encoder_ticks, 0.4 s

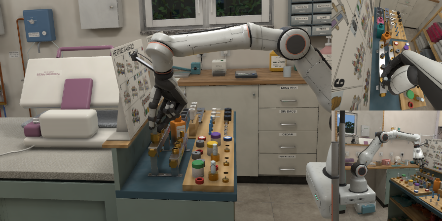R joints -10 31 64 -54 106 101, 732 36 1040, 36 19 -91, -42 -84 -34, 9, tips 19 52 176, 33 79 177, 9 86 178, -14 59 81, -31 59 73. Torso joints 441. Base. Camera 450 1349 1435, 17 -95 -25, -98 -17 -5
1933,2397,2777,1429,3250,3201,9,19,52,176,33,79,177,9,86,178,-14,59,81,-31,59,73,441,0,0,2048

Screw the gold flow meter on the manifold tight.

1927,2553,2526,1288,3599,3366,0,25,70,170,32,73,175,8,72,172,-15,61,79,-30,59,73,442,0,0,2048
